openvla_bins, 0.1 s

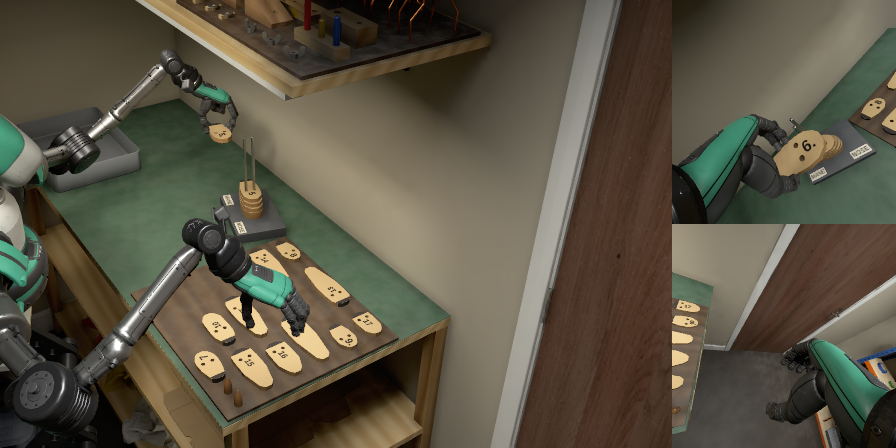R -111 170 1355, -2 83 56, 100 -1 6, 61, tips 15 9 124, 21 85 126, 4 85 125, -12 86 122, -28 88 109. L -315 -261 2092, -1 83 56, -94 19 -29, 43, tips 15 -15 124, 24 -74 125, 6 -70 125, -10 -43 56, -22 -42 51. Base. Camera 1248, 3 -83 -56

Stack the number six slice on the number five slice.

128 128 128 128 128 128 165 128 128 128 128 128 128 128 128 128 128 128 128 128 128 128 128 127 130 128 128 128 74 128 128 128 128 128 128 128 128 128 128 128 128 128 128 128 128 128 128
